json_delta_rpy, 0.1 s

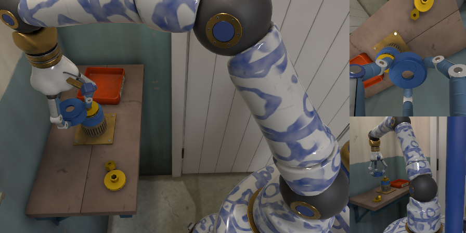R 449 -347 148, -1 0 -100, 99 16 -1, 60, tips 0 -37 146, 33 19 146, -33 19 146. Base. Camera 363 114 632, -21 -59 -78, -94 33 1

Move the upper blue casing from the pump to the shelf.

{"arm": {"position": {"x": 8.1, "y": 10.0, "z": -19.7}, "rotation": {"roll": -0.1, "pitch": 0.1, "yaw": -0.7}, "grip": 0.32}}
